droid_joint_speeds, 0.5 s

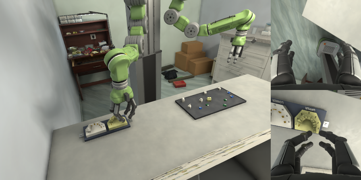R joints 47 -14 65 49 137 123 1, 370 -508 72, 1 -1 -100, 2 100 -1, 17, tips 18 -17 146, 18 16 146, -18 17 147, -18 -16 146. L joints 30 -28 73 64 54 -141 128, 399 380 122, 0 0 -100, 23 -97 0, 126, tips 18 74 147, 18 -74 147, -18 -74 147, -18 74 147. Torso joints 821. Base. Camera 843 -742 504, -73 47 -50, 57 81 -7

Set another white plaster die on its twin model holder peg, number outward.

[-0.50, -0.47, 0.34, 0.23, -0.09, 0.16, -0.58, 0.86, 0.000, 0.000, 0.000, 0.000, 0.000, 0.000, 0.000, 0.000, 0.000, 0.000, 0.000, 0.000, 0.00, 0.00, 0.00, 0.00, 0.00, 0.00, 0.00, 0.00, 0.000, 0.000, 0.000, 0.000, 0.000, 0.000, 0.000, 0.000, 0.000, 0.000, 0.000, 0.000, 0.000, 0.000, 0.000, 0.000]
